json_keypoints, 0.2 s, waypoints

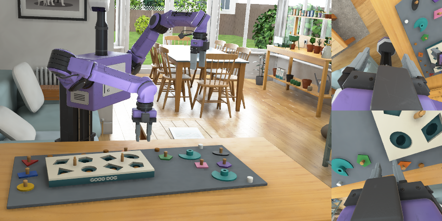R 467 -292 106, 0 -1 -100, -79 -61 1, 34. L 530 95 367, 0 0 -100, 0 -100 0, 94. Base. Camera 1237 -1674 658, -42 87 -26, 89 45 5
{"right": {"points": [467.6, -289.9, 225.8, 488.6, -275.0, 105.5, 445.9, -308.0, 106.1]}, "left": {"points": [530.1, 94.8, 487.1, 530.2, 37.9, 367.0, 530.2, 151.9, 367.1]}, "base": [0.0, 0.0, 0.000]}

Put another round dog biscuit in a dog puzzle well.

{"right": {"points": [471.7, -219.4, 210.1, 489.4, -198.5, 90.2, 454.9, -240.7, 90.1]}, "left": {"points": [530.2, 94.6, 487.0, 530.3, 37.5, 367.0, 530.2, 151.5, 367.0]}}
